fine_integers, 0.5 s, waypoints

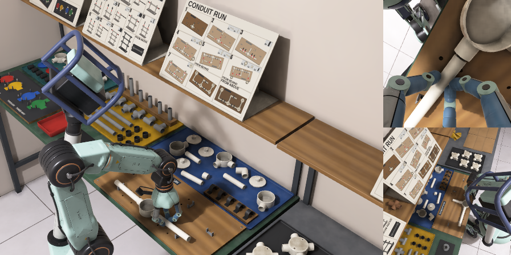R 258 34 35, 1 -4 -100, 90 44 -1, 11, tips 0 -19 145, 3 10 142, -7 9 143. Base. Camera -88 -1115 1294, 29 76 -58, 93 -36 0
25840,3380,3482,16482,26345,-444,1107,0,-1862,14532,343,1004,14237,-659,927,14276,0,0,0

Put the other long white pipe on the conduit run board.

26395,2501,4315,16475,26107,-649,1574,0,907,12939,-1660,-957,12131,1670,-969,12115,3,-16,-3
